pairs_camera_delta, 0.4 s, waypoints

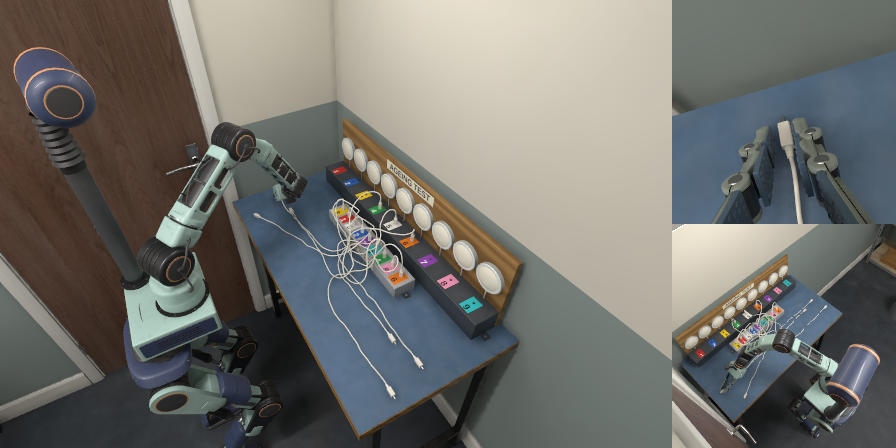R -235 -124 1656, -34 3 94, 89 -32 33, 18. Base. Camera 1024, -4 -75 -66

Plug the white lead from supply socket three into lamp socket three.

position x=-2 y=+5 z=+10 rotation rx=+0.0 ry=+0.2 rz=+0.0 | base forward=+0 left=+0 turn_left=+0.0
